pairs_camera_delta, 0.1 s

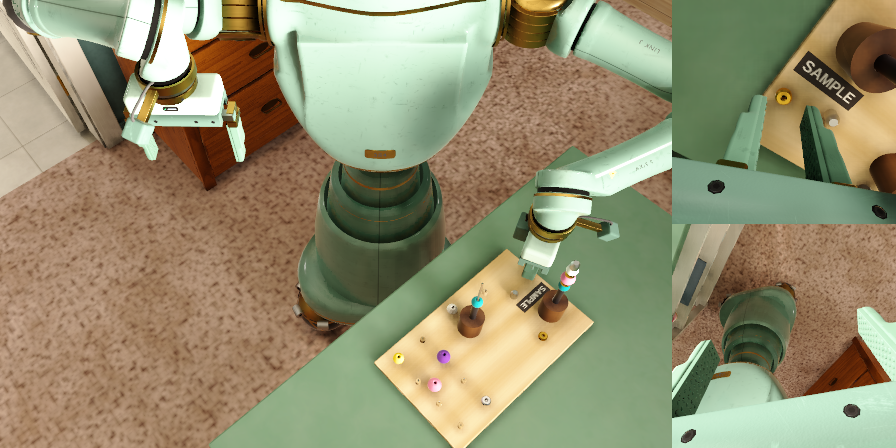R -189 -100 871, 5 54 84, -100 -2 7, 110. L 330 67 1090, 5 53 84, -44 77 -46, 28. Camera 1020, -5 -54 -84

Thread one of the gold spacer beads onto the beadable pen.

R: position x=+0 y=+0 z=+0 | L: position x=+0 y=+3 z=+4
